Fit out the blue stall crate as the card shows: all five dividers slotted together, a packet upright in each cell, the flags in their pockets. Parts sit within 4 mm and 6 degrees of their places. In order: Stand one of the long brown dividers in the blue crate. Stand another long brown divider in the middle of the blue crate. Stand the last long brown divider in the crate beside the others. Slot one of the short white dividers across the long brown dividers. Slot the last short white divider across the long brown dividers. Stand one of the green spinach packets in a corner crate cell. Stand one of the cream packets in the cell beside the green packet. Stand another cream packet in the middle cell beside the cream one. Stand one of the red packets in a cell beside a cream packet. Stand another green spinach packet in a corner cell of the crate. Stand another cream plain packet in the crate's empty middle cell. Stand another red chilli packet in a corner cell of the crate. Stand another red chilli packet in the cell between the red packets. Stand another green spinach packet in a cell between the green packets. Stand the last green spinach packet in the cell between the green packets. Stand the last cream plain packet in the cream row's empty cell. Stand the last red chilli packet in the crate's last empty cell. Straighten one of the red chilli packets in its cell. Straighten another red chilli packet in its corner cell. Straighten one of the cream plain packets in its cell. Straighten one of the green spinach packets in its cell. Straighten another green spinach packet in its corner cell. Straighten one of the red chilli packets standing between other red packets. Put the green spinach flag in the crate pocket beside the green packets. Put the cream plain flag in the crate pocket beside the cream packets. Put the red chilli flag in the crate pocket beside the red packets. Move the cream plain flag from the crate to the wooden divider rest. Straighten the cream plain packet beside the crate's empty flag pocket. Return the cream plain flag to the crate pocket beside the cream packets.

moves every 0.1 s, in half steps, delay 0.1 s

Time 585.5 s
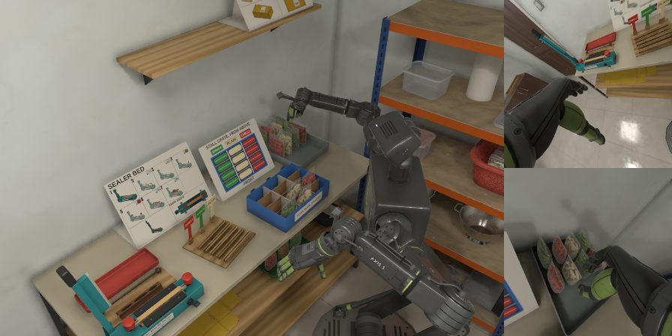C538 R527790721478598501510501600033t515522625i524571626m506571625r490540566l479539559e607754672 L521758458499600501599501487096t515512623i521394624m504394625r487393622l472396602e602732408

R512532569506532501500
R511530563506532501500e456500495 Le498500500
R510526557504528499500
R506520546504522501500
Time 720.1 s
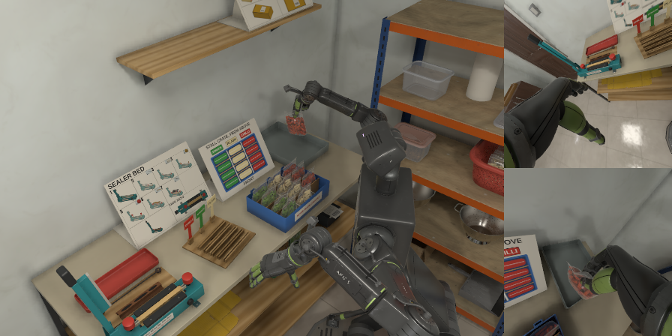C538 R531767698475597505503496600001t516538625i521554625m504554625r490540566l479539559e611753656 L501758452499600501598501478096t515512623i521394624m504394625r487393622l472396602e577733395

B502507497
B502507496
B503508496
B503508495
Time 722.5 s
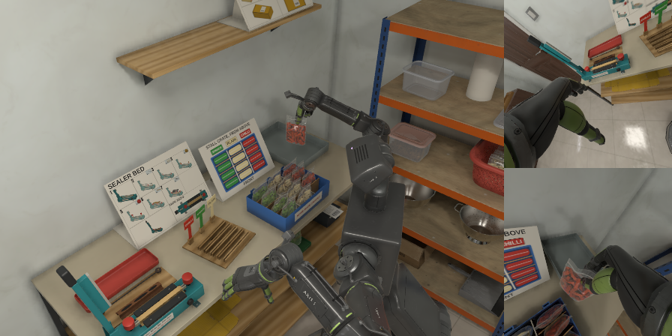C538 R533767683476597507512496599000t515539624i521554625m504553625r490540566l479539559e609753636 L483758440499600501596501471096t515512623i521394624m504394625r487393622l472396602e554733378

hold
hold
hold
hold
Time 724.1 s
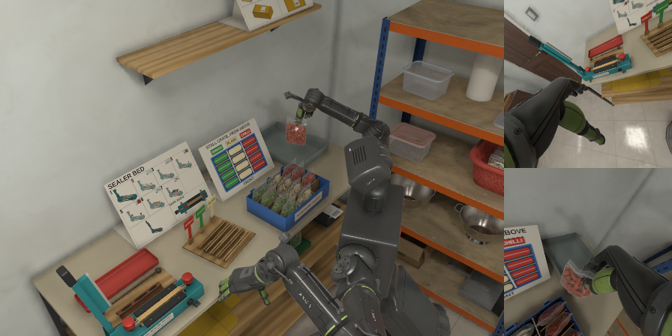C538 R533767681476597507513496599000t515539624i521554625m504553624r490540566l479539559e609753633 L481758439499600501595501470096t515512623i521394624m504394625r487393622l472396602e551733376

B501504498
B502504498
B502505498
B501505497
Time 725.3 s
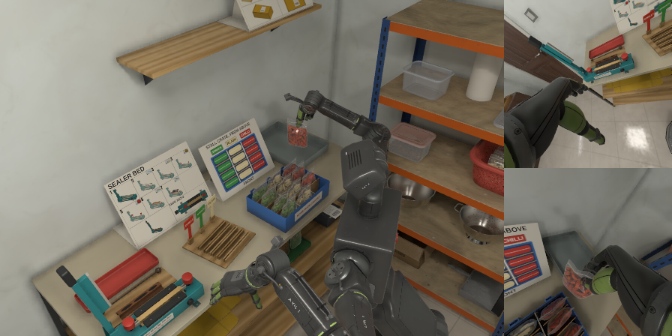C538 R533767677476597508515496599000t515539624i521554625m504553624r490540566l479539559e608753627 L475758436500600501595501468096t515512623i521394624m504394625r487393622l472396602e545733371

B502505497
B502505498
B502505498
B501504497
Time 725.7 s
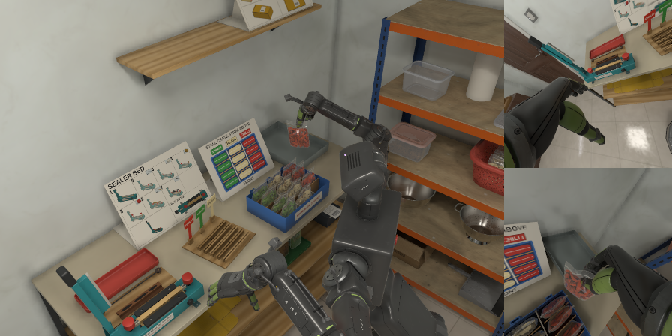C538 R534767676476597508516496599000t515539624i521554625m504553624r490540566l479539559e608753625 L474758435499600501594501467096t515512623i521394624m504394625r487393622l472396602e542733370

B501504497
B501504498
B502504498
B502504498
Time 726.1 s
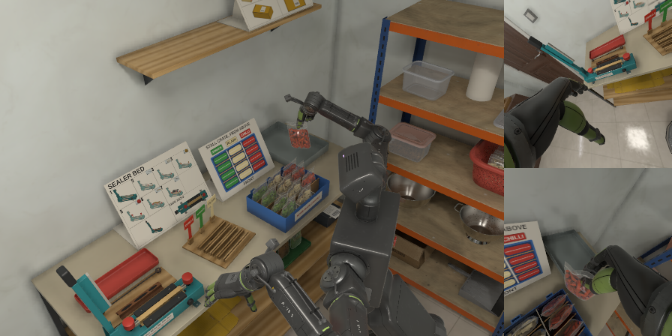C538 R534767675476597508516496599000t515539624i521554625m504553624r490540566l479539559e608753623 L472758435499600501594501466096t515512623i521394624m504394625r487393622l472396602e540733369

B501504498
B501504498
B501503498
B501502499
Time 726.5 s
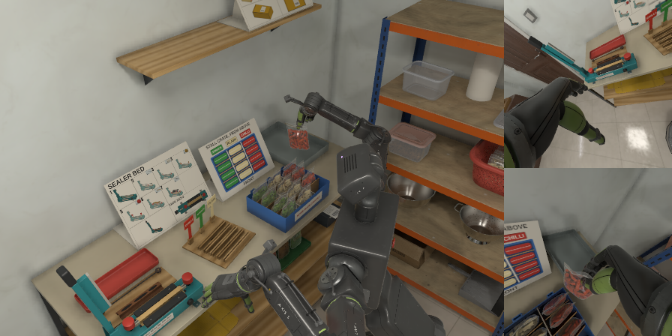C538 R534767674476597508517496598000t515539624i521553625m504553624r490540566l479539559e607753622 L470758434500600501594501465096t515512623i521394624m504394625r487393622l472396602e538733367

B501502499
B501502499
B500502499
hold
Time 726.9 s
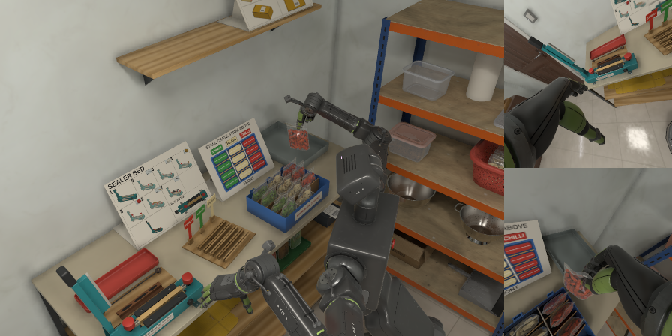C538 R534767673476597508517496598000t515539624i521553625m504553624r490540566l479539559e607753621 L470758433500600501594501465096t515512623i521394624m504394625r487393622l472396602e537733367

B500501499
hold
hold
hold
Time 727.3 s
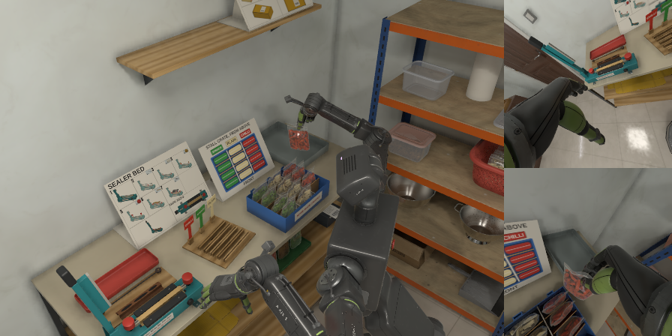C538 R534767672476597509518496598000t515539624i521553625m504553624r490540566l479539559e607753620 L469758433499600501594501465096t515512623i521394624m504394625r487393622l472396602e537733366

R506502491500490500500
R512504481500480500500
R519504474500472500500
R520506469500468500500
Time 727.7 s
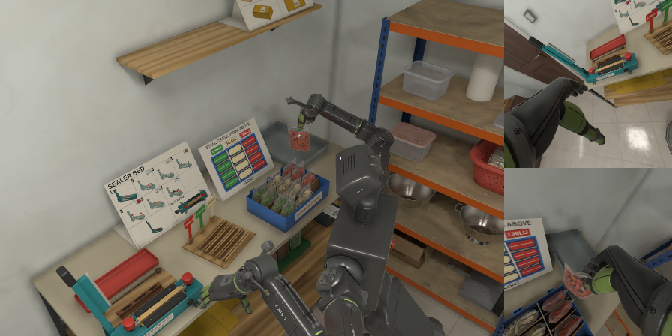C538 R535768671476597507510496599000t515539624i521553625m504553624r490540566l479539559e611754619 L469758433500600501594501465096t515512623i521394624m504394625r487393622l472396602e537733366

R520506469500466500500
R518506470500466500500
R518508470500466500500
R521508471500466500500
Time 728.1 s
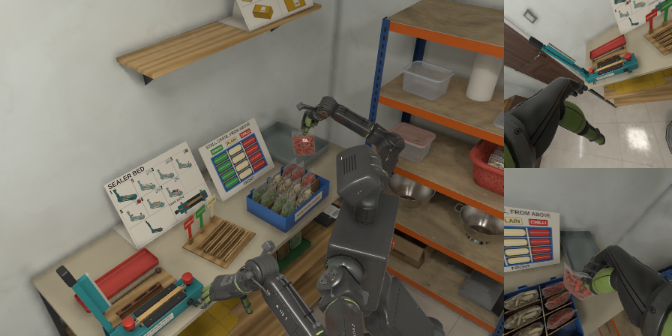C538 R540770664475597501485495599000t515539624i521553625m504552624r490540566l479539559e620757615 L469758433499600501594501465096t515512623i521394624m504394625r487393622l472396602e537733366

R521506471500466500500
R518506470500466500500
R518508470500466500500e526520480
R518508470498466500500
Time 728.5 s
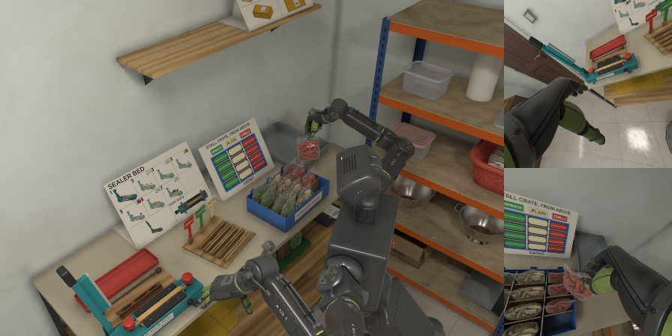C538 R544772657476597495460495592000t515539624i521553625m504552624r490540566l479539559e629760610 L469758433499600501594501465096t515512623i521394624m504394625r487393622l472396602e537733366

R518508470498466500500
R518508470500466500500
R518508470500466500500
R518508470500466500500
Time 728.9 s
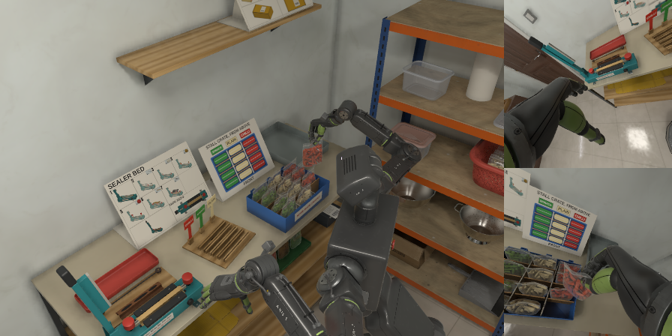C538 R549774650478597489438495578000t515539624i521553625m504552624r490540566l479539559e634764605 L469758433499600501594501465096t515512623i521394624m504394625r487393622l472396602e537733366

R519508472500466498500
R516508470500466498500
R516512470500466500500e510518488
R517522472500468500500e508518488
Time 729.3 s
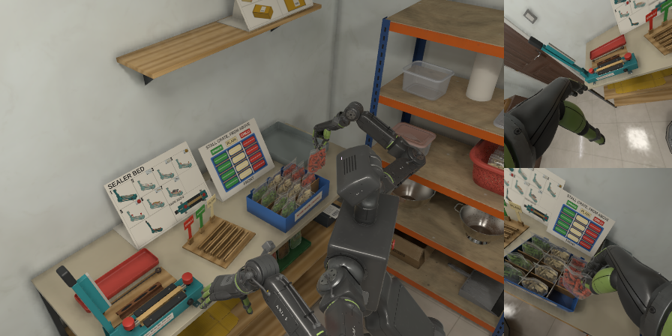C538 R553776643482597484420495559000t515539624i521553625m504552624r490540566l479539559e637766602 L469758433499600501594501465096t515512623i521394624m504394625r487393622l472396602e537733366

R510546481498478498500e513518483
R504564489498488500500e516520478
R501562496500496500500
R500548500
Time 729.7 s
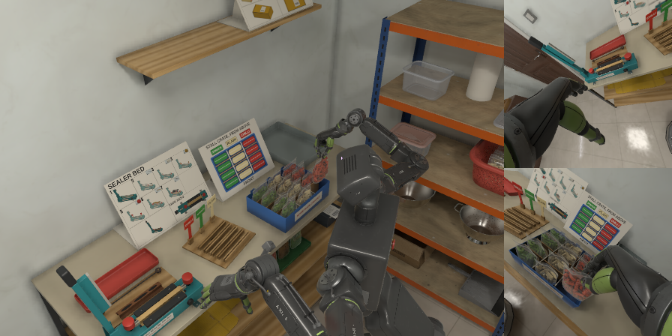C538 R556785639485597480411495545000t515539624i521553625m504552624r490540566l479539559e640771598 L469758433499600501594501465096t515512623i521394624m504394625r487393622l472396602e537733366

R498526500
hold
R496498499
hold
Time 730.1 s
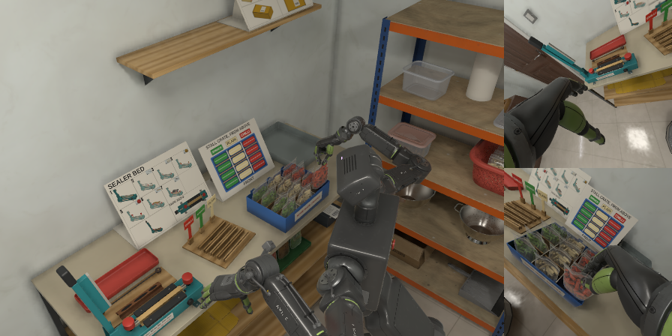C538 R557792639485597481411495545000t515539624i521553625m504552624r490540566l479539559e642772596 L469758433499600501594501465096t515512623i521394624m504394625r487393622l472396602e537733366

hold
hold
hold
hold
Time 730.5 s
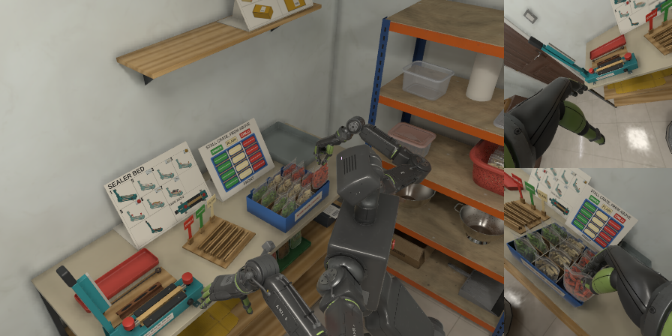C538 R556792639485597481411495545000t515539624i521553625m504552624r490540566l479539559e642772596 L469758433499600501594501465096t515512623i521394624m504394625r487393622l472396602e537733366

R496500501
hold
hold
R498498500
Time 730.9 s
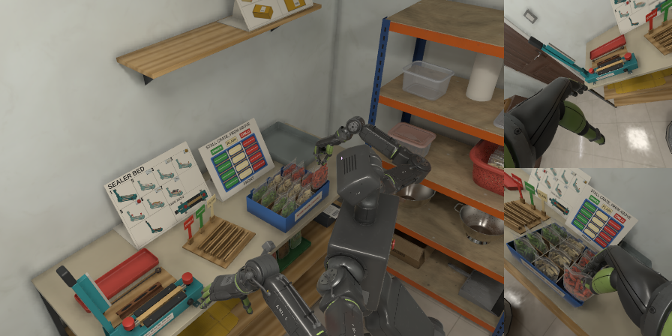C538 R556792639485597481411495545000t515539624i521553625m504552624r490540566l479539559e642772596 L469758433499600501594501465096t515512623i521394624m504394625r487393622l472396602e537733366

hold
hold
R494498501500496500500
R489500504500492500500
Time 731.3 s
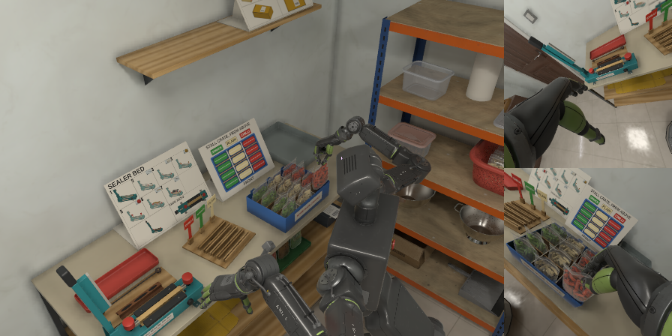C538 R556792639485597481411495545000t515539624i521553625m504552624r490540566l479539559e642772596 L469758433499600501594501465096t515512623i521394624m504394625r487393622l472396602e537733366

R489504504500492500500
R490508502
R494514501500498500500
R498516498
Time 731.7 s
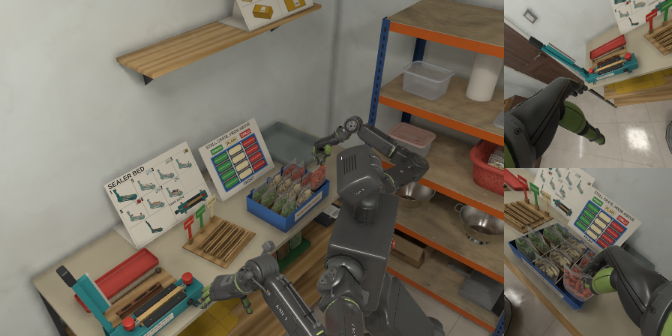C538 R554793640486597480409495540000t515539624i521554625m504553624r490540566l479539559e640771598 L469758433499600501594501465096t515512623i521394624m504394625r487393622l472396602e537733366

R500522498
R500530498502500502500
R502542498
R502550498502500502500e509520484
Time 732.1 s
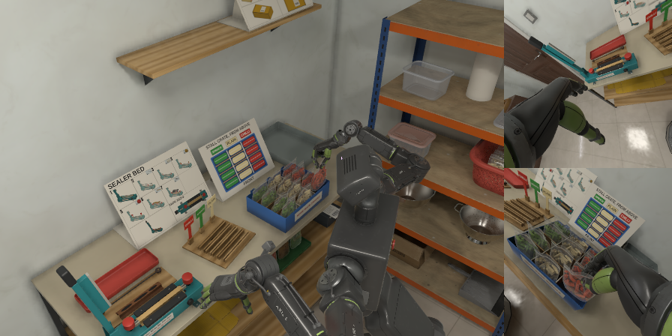C538 R554798639485597480408494540000t515539624i521554625m504552624r490540566l479539559e641772596 L469758433499600501594501465096t515512623i521394624m504394625r487393622l472396602e537733366

R500556500500500502500
R500560500501500504500
R500554500
R500542500500500500500
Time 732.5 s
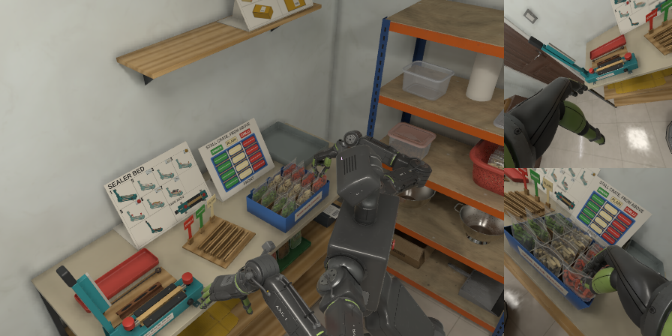C538 R555810639484597481409492540000t516539624i521554625m504553624r490540566l479539559e643775593 L469758433499600501594501465096t515512623i521394624m504394625r487393622l472396602e537733366

R500526500
R498510500
hold
hold
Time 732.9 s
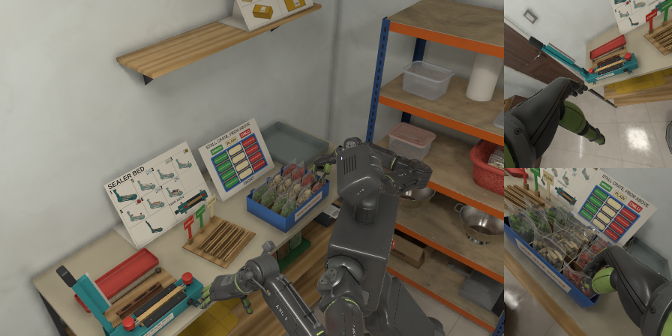C538 R555817639483597481409492540000t516539624i521554625m504553624r490540566l479539559e643776593 L469758433499600501594501465096t515512623i521394624m504394625r487393622l472396602e537733366

hold
hold
hold
hold
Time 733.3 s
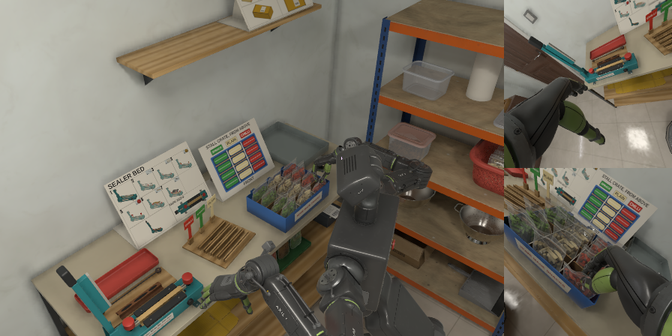C538 R555817639483597481409492540000t516539624i521554625m504553624r490540566l479539559e643776593 L469758433499600501594501465096t515512623i521394624m504394625r487393622l472396602e537733366

hold
hold
hold
hold
hold
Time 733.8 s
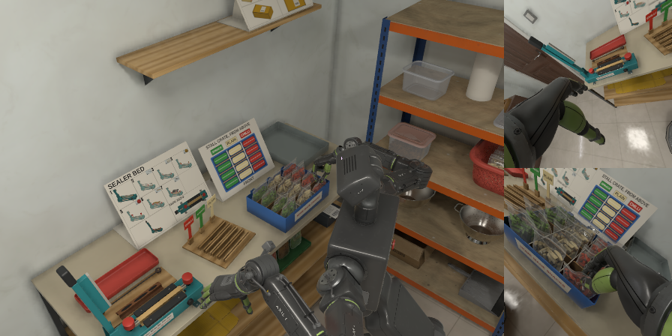C538 R555817639483597481409492540000t516539624i521554625m504553624r490540566l479539559e643776593 L469758433499600501594501465096t515512623i521394624m504394625r487393622l472396602e537733366

hold
hold
hold
hold
hold
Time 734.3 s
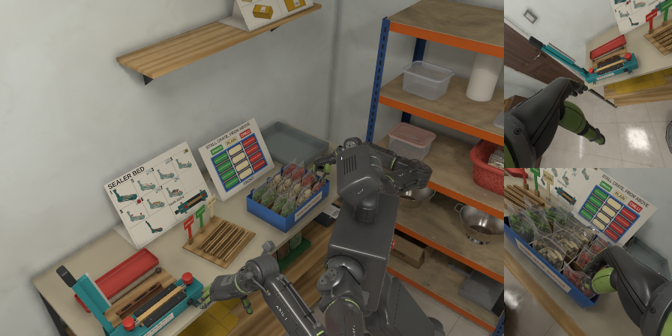C538 R555817639483597481409492540000t516539624i521554625m504553624r490540566l479539559e643776593 L469758433499600501594501465096t515512623i521394624m504394625r487393622l472396602e537733366

hold
hold
hold
hold
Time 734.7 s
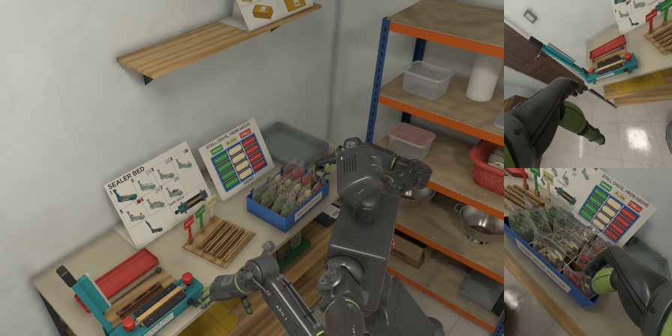C538 R555817639483597481409492540000t516539624i521554625m504553624r490540566l479539559e643776593 L469758433499600501594501465096t515512623i521394624m504394625r487393622l472396602e537733366

hold
hold
hold
hold
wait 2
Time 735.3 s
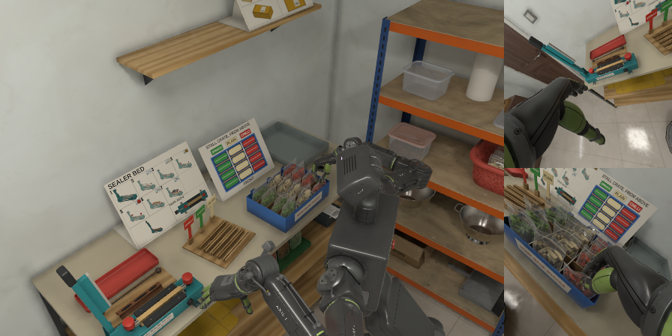C538 R555817639483597481409492540000t516539624i521554625m504553624r490540566l479539559e643776593 L469758433499600501594501465096t515512623i521394624m504394625r487393622l472396602e537733366

hold
hold
hold
hold
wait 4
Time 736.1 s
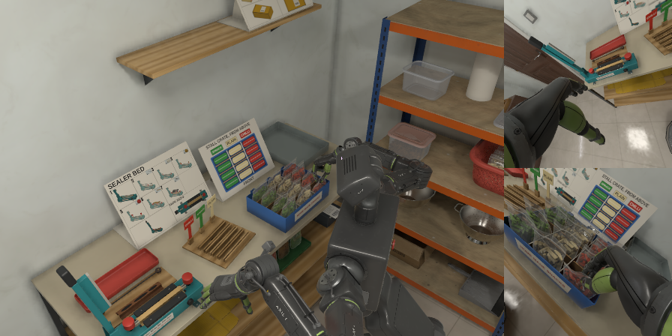C538 R555817639483597481409492540000t516539624i521554625m504553624r490540566l479539559e643776593 L469758433499600501594501465096t515512623i521394624m504394625r487393622l472396602e537733366

hold
hold
hold
hold
Rt499486500i503515500m502516501
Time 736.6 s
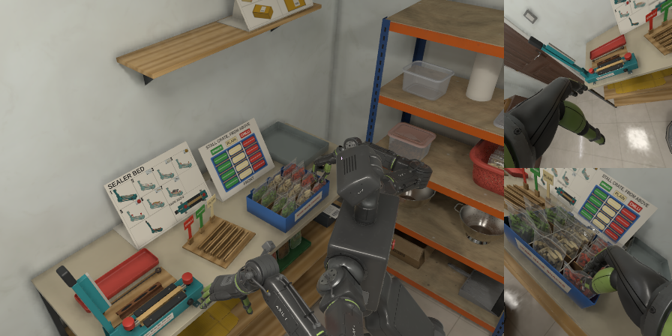C538 R555817639483597481409492540000t516539624i521554625m504553624r490540566l479539559e643776593 L469758433499600501594501465096t515512623i521394624m504394625r487393622l472396602e537733366

Rt499479500i503522500m503524501
R498498500t499480499i503521499m502519500
R498492500t500493500i500507500m501506500
R498468500t500501500i499498500m500498500e498500502
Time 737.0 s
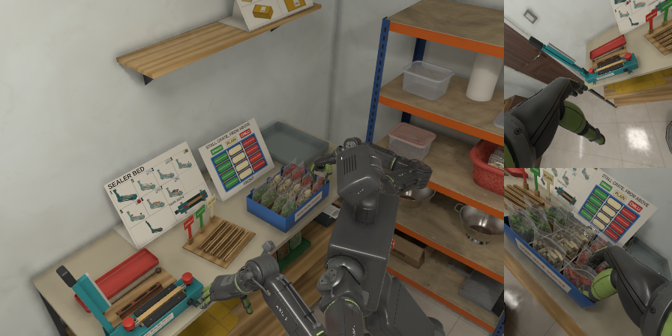C538 R555817639483597481409492540037t515521624i524573625m507573625r490540566l479539559e643776593 L469758433499600501594501465096t515512623i521394624m504394625r487393622l472396602e537733366

R498442500i499496501e497496505
R498426498e496488509
R496420499e493486514
R496430499i500499500
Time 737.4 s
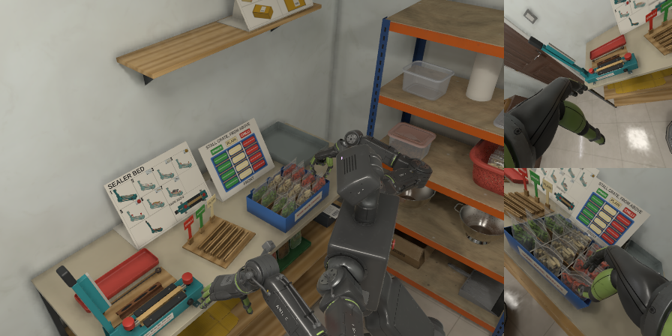C538 R555806639483597481409492540034t515522624i524572625m507571625r490540566l479539559e643775594 L469758433499600501594501465096t515512623i521394624m504394625r487393622l472396602e537733366

R496446501
R498470500
hold
hold
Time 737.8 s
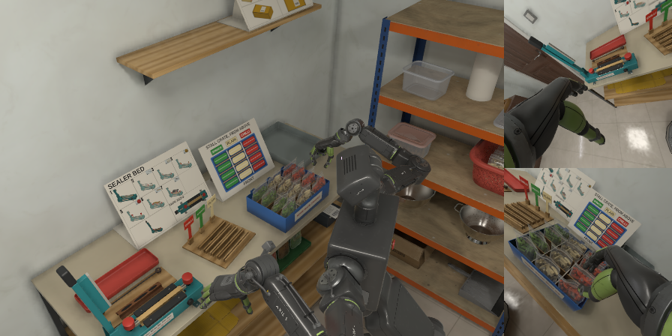C538 R555794639484597481409492540034t515522624i523571625m507571625r490540566l479539559e641773596 L469758433499600501594501465096t515512623i521394624m504394625r487393622l472396602e537733366

hold
hold
R496510499505502495500
R495522497512504487500
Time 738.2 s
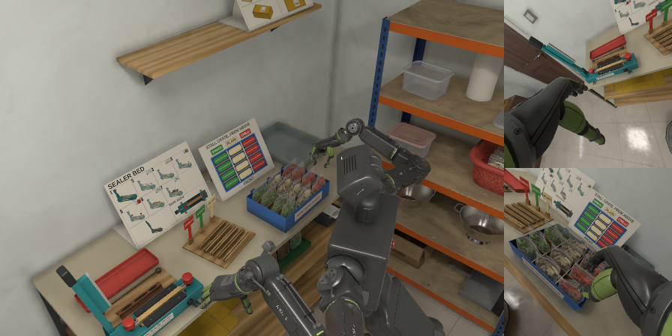C538 R555794639484597481408492540034t515522624i523571625m507571625r490540566l479539559e641773596 L469758433499600501594501465096t515512623i521394624m504394625r487393622l472396602e537733366

R497532496517504482500
R495536495519504482500
R495540495517504484500
R495544497514504487500e500496500
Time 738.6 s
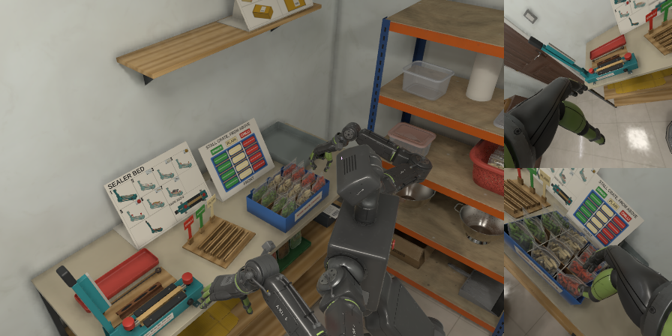C538 R555801639495600492409498542034t515522624i524571625m507571625r490540566l479539559e642770596 L469758433499600501594501465096t515512623i521394624m504394625r487393622l472396602e537733366

R496552499508504490500e504502497
R496558501e505506495
R498554500
R500544500
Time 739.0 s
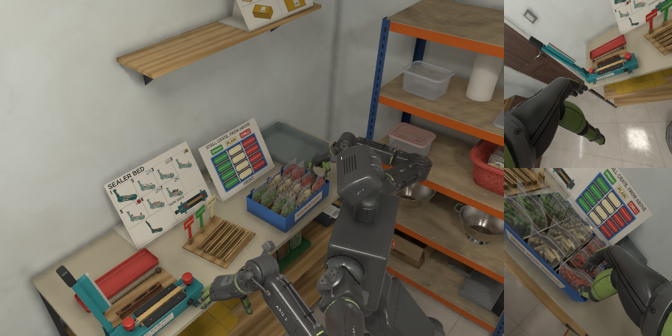C538 R555812638502600499410502544034t515522624i524571625m507571625r490540566l479539559e643770595 L469758433499600501594501465096t515512623i521394624m504394625r487393622l472396602e537733366

R500524500
hold
hold
Rt500508500i498493500m497492500
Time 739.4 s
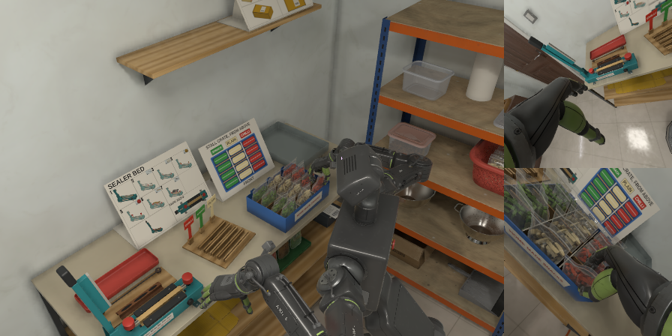C538 R555818638501600499410502544034t515522624i524571625m507571625r490540566l479539559e643770595 L469758433499600501594501465096t515512623i521394624m504394625r487393622l472396602e537733366

Rt500519500i498493501m497492502
Ri499493501m498491501
Ri499492500m500489499
Ri499490499m500487497
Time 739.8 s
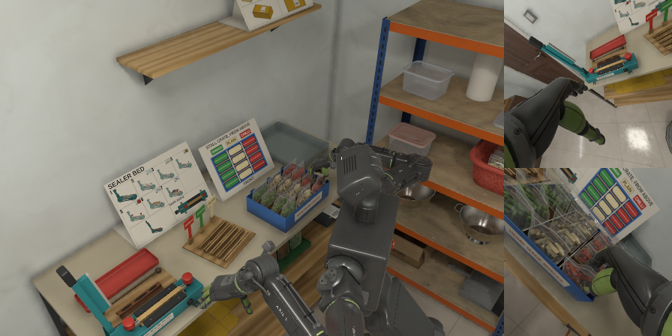C538 R555818638501600499410502544014t515536625i522564626m504565627r490540566l479539559e643770595 L469758433499600501594501465096t515512623i521394624m504394625r487393622l472396602e537733366

Ri499489498m500490497
hold
Ri500495498
Rt501505498
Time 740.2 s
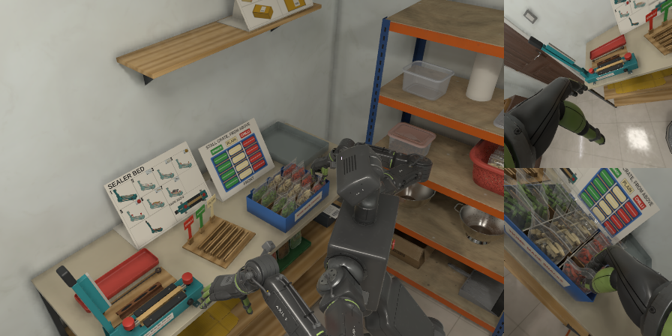C538 R555818638501600499410502544004t515536626i521555626m504556626r490540566l479539559e643770595 L469758433499600501594501465096t515512623i521394624m504394625r487393622l472396602e537733366

hold
hold
hold
R496496501498500498500
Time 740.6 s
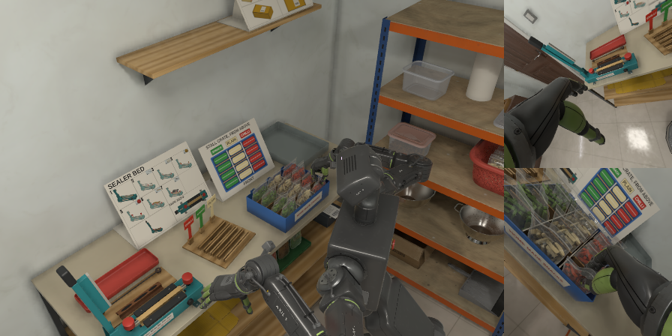C538 R555818638501600499410502544004t515536625i521555625m504555625r490540566l479539559e643770595 L469758433499600501594501465096t515512623i521394624m504394625r487393622l472396602e537733366

R496490501495500495500
R496488501494500493500
R496490501494500493500
R496492501495500495500
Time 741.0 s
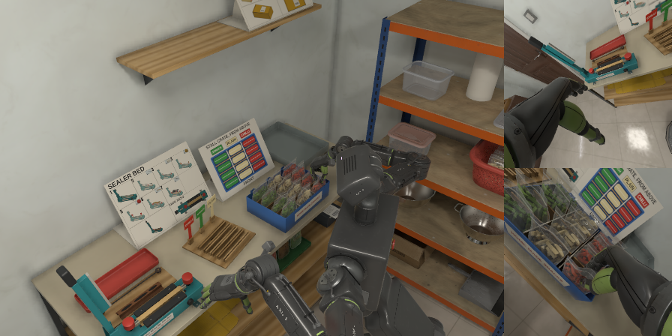C538 R555817638505600496410506544004t515536625i521554625m504555625r490540566l479539559e642769597 L469758433499600501594501465096t515512623i521394624m504394625r487393622l472396602e537733366

R496494501497500495500
R496496501497500495500
R496498501497500495500
R496498503495500495500
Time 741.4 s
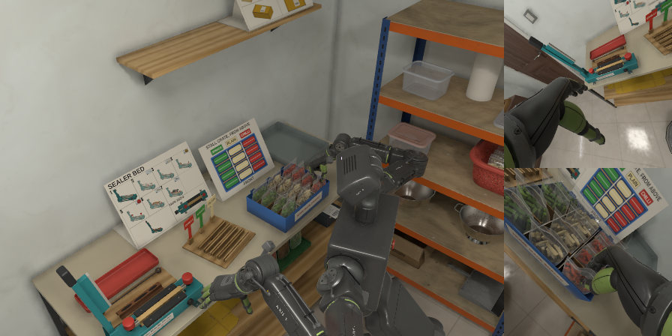C538 R555816639509599492411511543003t515536625i521554625m504555625r490540566l479539559e640767599 L469758433499600501594501465096t515512623i521394624m504394625r487393622l472396602e537733366

hold
R496498501497500496500
R496498501497502495500
R496498501497502495500
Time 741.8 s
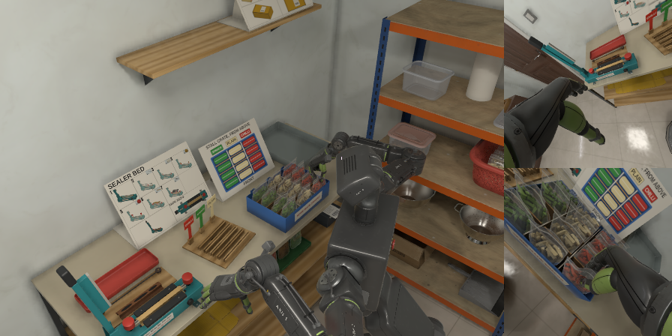C538 R554816639512599489411515543003t515536625i521554625m504555625r490540566l479539559e638766601 L469758433499600501594501465096t515512623i521394624m504394625r487393622l472396602e537733366

R498498500497500495500
R498498500495500495500
R496498501
R496498501497500496500
